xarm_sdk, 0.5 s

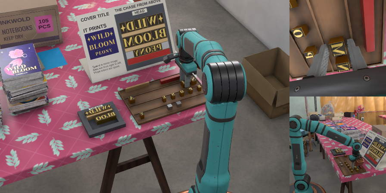R 556 -143 33, 0 0 -100, 100 2 0, 35. Camera -857 647 1378, 69 -29 -66, -40 -92 -1
arm.set_servo_cartesian([555.8, -143.4, 32.6, 179.9, 0.0, 90.9])
arm.set_gripper_position(270)

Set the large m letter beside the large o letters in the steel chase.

arm.set_servo_cartesian([556.0, -143.7, 40.9, 180.1, 0.0, 90.9])
arm.set_gripper_position(153)
